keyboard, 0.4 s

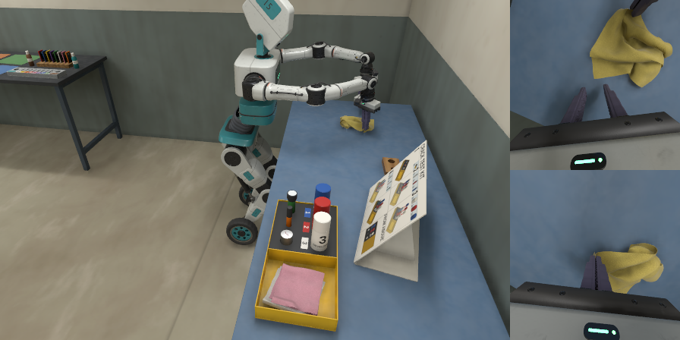R 567 855 1621, 14 99 10, -58 0 82, 2. L 609 825 1830, 6 99 -13, -91 0 -41, 42. Base. Camera 888, -1 57 82, 100 1 0

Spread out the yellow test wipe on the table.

R> a8 r7 s31 i1 q5 l1 x2 L> a2 f11 s22 i1
